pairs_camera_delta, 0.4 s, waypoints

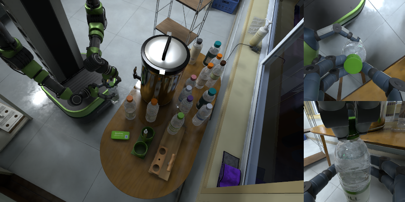R -262 -67 1151, 93 -1 36, 18 88 -45, 50, tips 0 -35 145, 12 32 146, -12 32 146. L -246 -101 1085, -10 47 88, 96 -19 20, 20, tips 0 18 144, 12 -22 146, -12 -15 145. Base. Camera 1435, 9 -47 -88

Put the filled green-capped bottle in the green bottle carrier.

R: position x=+0 y=-2 z=-3 rotation rx=+0.8 ry=-0.2 rz=-0.5 grip=+20 thumb thumb_x=+0 thumb_y=-10 thumb_z=+0 index index_x=+0 index_y=+12 index_z=+1 middle middle_x=+0 middle_y=+12 middle_z=+1 | L: position x=+0 y=-1 z=-2 rotation rx=+0.6 ry=+0.1 rz=+0.7 grip=-15 thumb thumb_x=+0 thumb_y=-23 thumb_z=-11 index index_x=+0 index_y=+25 index_z=-11 middle middle_x=+0 middle_y=+13 middle_z=-6 | base forward=+0 left=+0 turn_left=+0.0
